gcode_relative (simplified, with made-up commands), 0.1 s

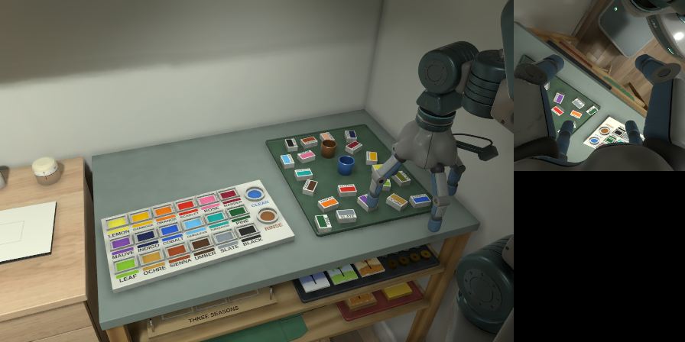R 387 -41 219, 0 0 -100, 0 100 0, 144, tips 0 -81 158, 82 0 158, 0 82 158, -82 0 158. Base. Camera -174 385 774, 77 -16 -62, -21 -98 0

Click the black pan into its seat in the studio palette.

G91 G1 X0.0 Y0.0 Z0.0 A0.0 B0.0 C0.0 S124.9
M100 (thumb) 0.0 3.5 0.6
M100 (index) -3.8 0.0 0.7
M100 (middle) 0.0 -3.8 0.7
M100 (ring) 3.8 0.0 0.7
